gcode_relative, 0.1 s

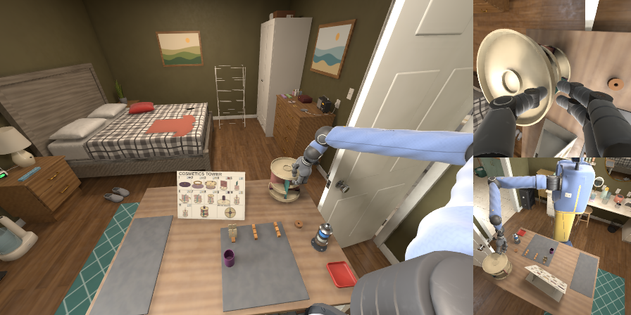R 672 -712 236, 36 -10 -93, -89 25 -37, 16, tips 0 -20 176, 15 18 177, -15 19 178. Head -26 34. Camera 121 -70 918, 75 -35 -56, -43 -90 -2

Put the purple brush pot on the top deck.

G91 G1 X-3.5 Y9.8 Z3.5 A-1.5 B0.1 C2.0 S52.3
M100 (thumb) 0.0 -8.4 0.0
M100 (index) 0.0 8.4 0.0
M100 (middle) 0.0 8.4 0.0
